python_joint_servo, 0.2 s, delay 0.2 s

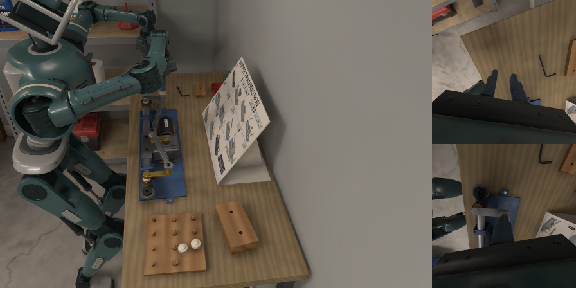R joints 103 -11 -94 75 -76 87 -26, 388 145 133, 0 0 -100, 94 35 0, 0. L joints 88 87 -82 122 93 -95 -85, 340 381 112, 0 0 -100, 87 -50 0, 27. Torso joints 374. Base. Camera 395 -1144 928, 13 75 -65, 99 -14 4
right.servo_j([1.795, -0.188, -1.649, 1.316, -1.328, 1.515, -0.445])
right.gripper.move(0.000)
left.servo_j([1.539, 1.521, -1.429, 2.138, 1.629, -1.665, -1.475])
left.gripper.move(0.027)
torso.move(0.374)
base.move(0.000, 0.000, 0.000)

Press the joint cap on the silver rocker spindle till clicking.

right.servo_j([1.776, -0.190, -1.667, 1.319, -1.340, 1.498, -0.444])
left.servo_j([1.539, 1.519, -1.429, 2.134, 1.629, -1.665, -1.477])
